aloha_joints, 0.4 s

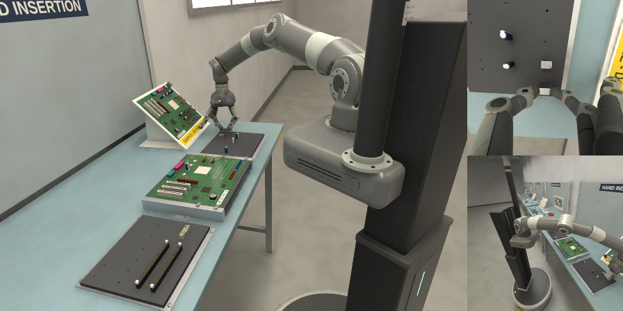R joints 20 73 28 48 -51 76 -53, 791 -119 53, -1 0 -100, 82 57 -1, 20, tips 0 -22 176, 30 113 167, 0 21 178, -30 119 162. Torso joints 860. Base. Camera -322 658 575, 72 -53 -45, -61 -79 -6
[0.352, 1.282, 0.482, 0.838, -0.891, 1.320, -0.928, 0.13, 0.000, -0.022, 0.176, 0.030, 0.113, 0.167, 0.000, 0.021, 0.178, -0.030, 0.119, 0.162, 0.860, 0.000, 0.000, 0.000]

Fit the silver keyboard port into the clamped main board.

[0.355, 1.237, 0.482, 0.875, -0.885, 1.331, -0.923, 0.03, 0.000, -0.017, 0.174, 0.030, 0.110, 0.170, 0.000, 0.012, 0.175, -0.030, 0.106, 0.171, 0.860, 0.000, 0.000, 0.000]
